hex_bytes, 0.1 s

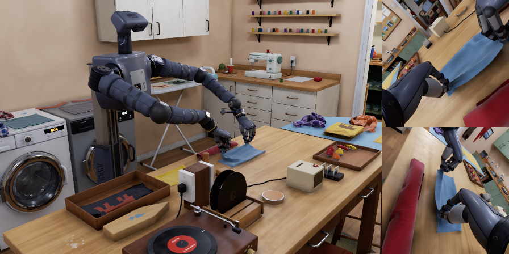R 154 680 1760, 6 100 -1, 94 -5 35, 0, tips 16 41 125, 22 48 125, 8 51 127, -13 47 122, -28 49 109. L 296 682 1887, 6 100 -6, -54 9 84, 0, tips 14 -41 125, 22 -46 124, 9 -52 127, -12 -47 122, -28 -49 110. Base. Camera 734, -1 30 95, 100 2 0

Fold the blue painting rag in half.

800800800800800800FFF8008008008008008008008008008008008008008008007FF801807800800800FFF800800800800800800800800800800800800800800800800800800
